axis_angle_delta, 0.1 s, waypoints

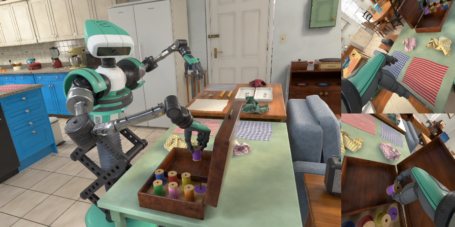R 582 -261 143, 0 0 -100, 54 84 0, 25, tips 15 25 124, 24 65 125, 6 65 125, -10 43 56, -22 42 51. L 399 336 304, 0 0 -100, -82 57 0, 96, tips 15 12 123, 21 -106 124, 4 -106 125, -13 -107 122, -28 -104 102. Base. Camera 815 -1042 564, -37 87 -32, 93 36 -9

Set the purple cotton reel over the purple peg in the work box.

right position: 2.9 -7.7 -0.5; rotation: -0.03 0.00 1.00 9.1; gripper: 1.1; thumb: 0.2 1.4 -0.3; index: -0.1 -0.6 -0.2; middle: 0.0 -0.7 -0.2; ring: 0.1 -0.1 0.1; little: 0.1 -0.1 0.1
left position: -0.1 0.0 0.0; rotation: 0.95 0.07 0.31 0.3
base: 0.0 0.0 0.0
